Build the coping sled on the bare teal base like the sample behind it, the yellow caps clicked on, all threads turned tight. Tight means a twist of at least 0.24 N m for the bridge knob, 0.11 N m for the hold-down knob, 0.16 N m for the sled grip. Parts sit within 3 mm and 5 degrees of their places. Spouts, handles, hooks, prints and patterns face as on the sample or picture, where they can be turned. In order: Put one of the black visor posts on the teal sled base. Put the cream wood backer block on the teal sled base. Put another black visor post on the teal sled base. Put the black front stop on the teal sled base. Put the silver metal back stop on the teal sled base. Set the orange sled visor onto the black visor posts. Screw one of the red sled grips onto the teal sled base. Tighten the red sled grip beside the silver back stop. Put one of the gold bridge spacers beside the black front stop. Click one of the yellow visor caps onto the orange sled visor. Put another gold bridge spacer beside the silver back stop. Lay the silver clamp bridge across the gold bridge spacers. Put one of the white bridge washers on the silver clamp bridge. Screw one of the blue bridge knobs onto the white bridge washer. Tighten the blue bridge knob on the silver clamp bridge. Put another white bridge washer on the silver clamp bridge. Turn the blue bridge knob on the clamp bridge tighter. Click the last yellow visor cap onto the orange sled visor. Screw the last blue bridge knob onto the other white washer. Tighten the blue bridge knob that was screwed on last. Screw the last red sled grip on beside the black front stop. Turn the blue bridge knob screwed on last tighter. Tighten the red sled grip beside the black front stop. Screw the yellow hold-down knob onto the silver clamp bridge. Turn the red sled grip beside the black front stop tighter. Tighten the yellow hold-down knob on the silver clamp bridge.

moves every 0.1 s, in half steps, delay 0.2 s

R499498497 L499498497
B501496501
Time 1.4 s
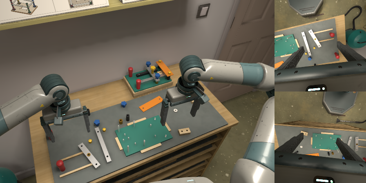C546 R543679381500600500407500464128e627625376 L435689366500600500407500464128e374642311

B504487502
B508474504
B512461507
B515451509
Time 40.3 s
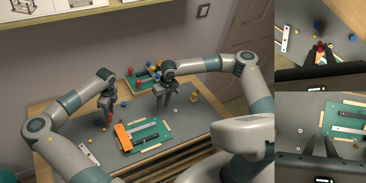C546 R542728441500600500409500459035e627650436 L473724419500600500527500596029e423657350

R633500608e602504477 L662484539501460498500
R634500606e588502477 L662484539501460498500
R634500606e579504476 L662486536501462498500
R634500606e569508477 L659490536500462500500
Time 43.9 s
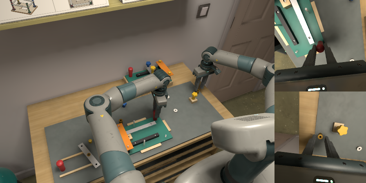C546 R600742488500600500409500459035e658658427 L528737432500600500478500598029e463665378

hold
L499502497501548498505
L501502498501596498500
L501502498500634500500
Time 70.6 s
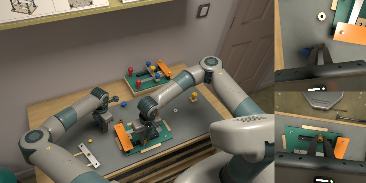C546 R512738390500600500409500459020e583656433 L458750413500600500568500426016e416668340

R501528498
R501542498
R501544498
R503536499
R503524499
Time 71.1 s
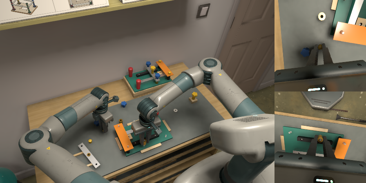C546 R512743390500600500409500459020e583660432 L458750413500600500568500426016e416668340

hold
R503504499500500500510
R501500498500500500507
R501496498 L501498498
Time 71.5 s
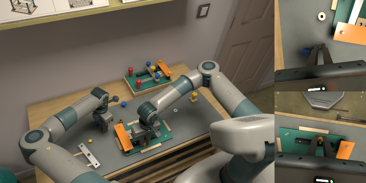C546 R512747390500600500409500459020e583662432 L458750413500600500568500426016e416668340

R501484498 L503480499
R502464501 L507456497
R506432506 L523416493500504500500
R512404515 L547386485500508500500
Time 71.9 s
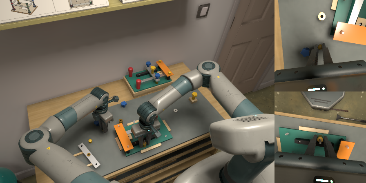C546 R512746390500600500409500459027e583661432 L458749413500600500568500426016e416667340

R529400544 L580378477500512500500
R548414578 L602392470500514500500
R565442607 L593436473499514502500
R571462623e613478517 L568478479
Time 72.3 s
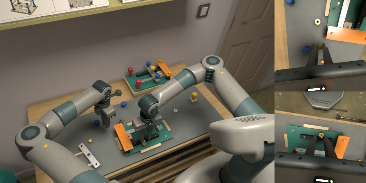C546 R513734392500600500409500459027e586653433 L464734411500600500565500424016e416660341

R573478624e608488512 L536502487e510500518
R567484618e602490507 L516506493498502499500e504502509
R555488593 Le504500505
R540490568
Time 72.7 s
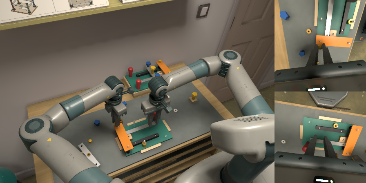C546 R525726413500600500409500459027e608648436 L476728407500600500560500420016e419657345

R523494538
R513496517
hold
hold
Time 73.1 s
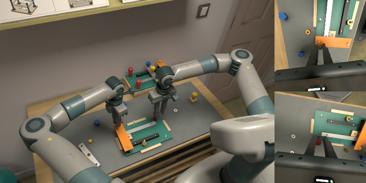C546 R532725424500600500409500459027e615648437 L476728407500600500560500420016e419657345

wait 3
R499498497 L499498497
R498498496
hold
hold
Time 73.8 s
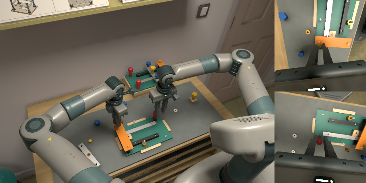C546 R532725424500600500409500459027e615648437 L476728407500600500560500420016e419657345

hold
hold
L509504508
L515512517
L515520517
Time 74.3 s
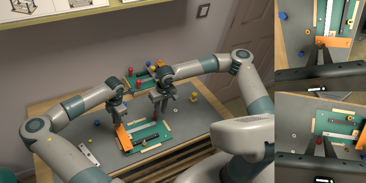C546 R532725424500600500409500459027e615648437 L476728407500600500560500420016e419657345

L510524511503500499500
L503528502
R501498498 L501528498
L501530498
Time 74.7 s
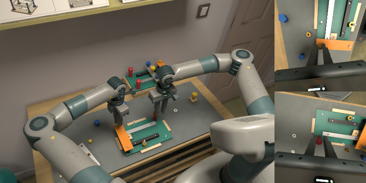C546 R532725424500600500409500459027e615648437 L478731410500600499560499420016e421658347

L501528498
L501528498
L501532498
L501534498
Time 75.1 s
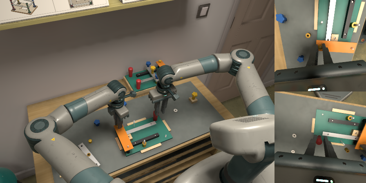C546 R532725424500600500409500459027e615648437 L478735410500600501560500420016e421661347

hold
hold
hold
hold
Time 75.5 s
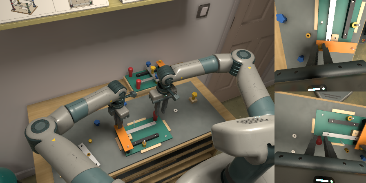C546 R532725424500600500409500459027e615648437 L478735410500600501560501420016e421661347

L499518497
L499506497
L499500497
L499494497
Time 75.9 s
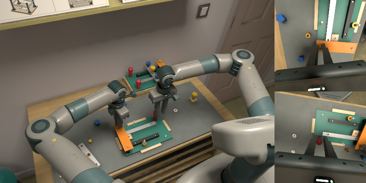C546 R532725424500600500409500459027e615648437 L478735410500600501560500420016e421661347

hold
hold
hold
hold
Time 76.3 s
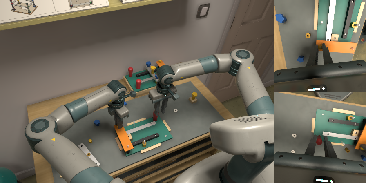C546 R532725424500600500409500459027e615648437 L478735410501600500560500420016e421661347

hold
L501492498499500502510
L501488498499500502507
L499476497500502500500
L495468492500506500500
L475474472500530500500
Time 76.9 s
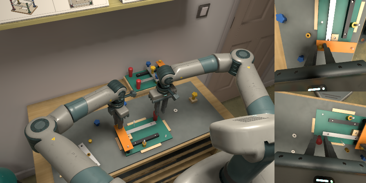C546 R532725424500600500409500459027e615647437 L478734410500600500560500420023e421660347

R498500499500500500508 L455488448500558500518e460486447
R485502498 L434508428500582500500
R463506498 L425522417500594500500
R427512499 L420532414500598500500
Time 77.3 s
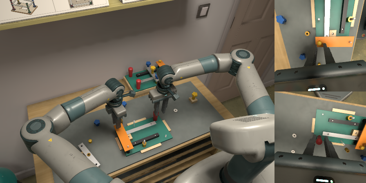C546 R532725424500600500409500459035e615648437 L474731405500600500544500410041e416658340

R396522500 L419536411500600500500
R371528502 L418536413500600500500
R357532502 L421536412499600502500
R350530502 L422536413499598502500
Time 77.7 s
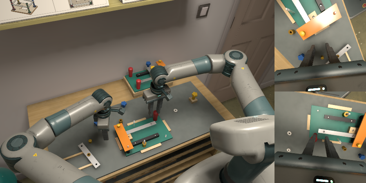C546 R520727425500600500409500459035e600651436 L461736392500600501491501400041e406661323

R350532502 L428532419499594502500e472506406
R357540502 L442526435500576500500e480500423
R371546502 L459518453500556500500e488500448
R406550502 L478510472500532500500
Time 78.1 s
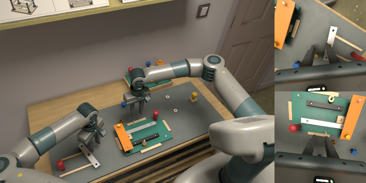C546 R495733426501600499409501459035e577656430 L448742379500600501441501420041e401662306

R444546503 L491504487499516502500
R476532501
R493516500
hold
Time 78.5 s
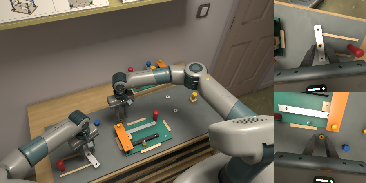C546 R480741426501600499409501459035e564661425 L443744374500600501426501432041e400662302

hold
hold
hold
hold
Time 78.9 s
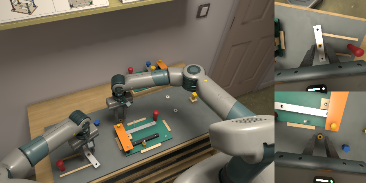C546 R480742426500600500409500459035e564662425 L443744374500600500426500433041e400662302

R504498500
hold
R504498500 L504496500
R504498500
hold
